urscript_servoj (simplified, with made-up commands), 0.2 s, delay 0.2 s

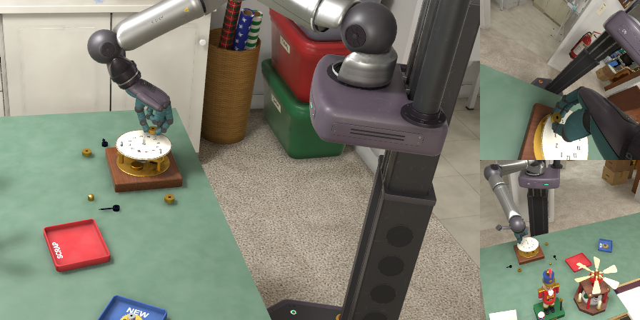R joints 34 89 64 67 117 -100 23, 516 -57 98, 0 1 -100, -99 -10 0, 14, tips 14 33 124, 25 62 126, 7 61 126, -10 42 56, -22 42 51. Torso joints 844. Base. Camera 259 1417 977, 2 -84 -54, -99 -9 11
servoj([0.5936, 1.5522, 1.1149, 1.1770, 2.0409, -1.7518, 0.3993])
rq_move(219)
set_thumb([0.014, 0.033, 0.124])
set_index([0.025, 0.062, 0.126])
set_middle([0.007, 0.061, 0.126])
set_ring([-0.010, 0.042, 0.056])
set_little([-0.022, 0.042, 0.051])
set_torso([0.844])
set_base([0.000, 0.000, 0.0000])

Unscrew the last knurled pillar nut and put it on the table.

servoj([0.5409, 1.4373, 1.0157, 1.5042, 1.6171, -1.6628, -0.2162])
rq_move(255)
set_thumb([0.016, 0.049, 0.119])
set_index([0.022, 0.048, 0.122])
set_middle([0.006, 0.052, 0.122])
set_ring([-0.011, 0.043, 0.056])
set_little([-0.021, 0.042, 0.051])
set_torso([0.843])
set_base([0.000, 0.000, 0.0002])
